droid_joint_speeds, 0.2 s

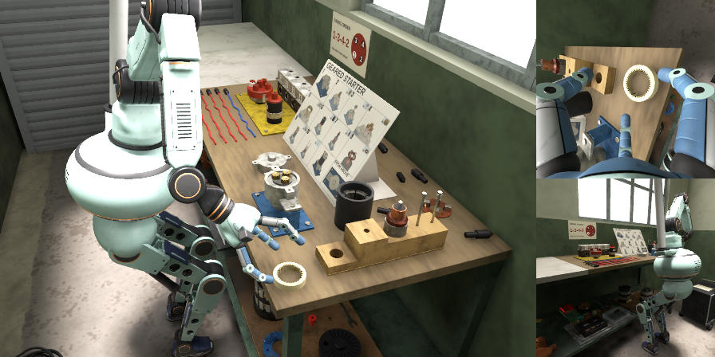R joints 82 41 112 101 49 36, 190 -542 849, 69 -32 -65, -59 27 -76, 100, tips 0 -58 147, 50 29 147, -50 29 147. Torso joints 216. Base. Camera -45 -1213 1509, 25 80 -55, 96 -29 0

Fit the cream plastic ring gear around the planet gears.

[-0.03, 0.04, -0.04, 0.03, -0.01, -0.01, 0.30, 0.000, 0.000, 0.000, 0.000, 0.000, 0.000, 0.000, 0.000, 0.000, 0.000, 0.000, 0.000, 0.00]
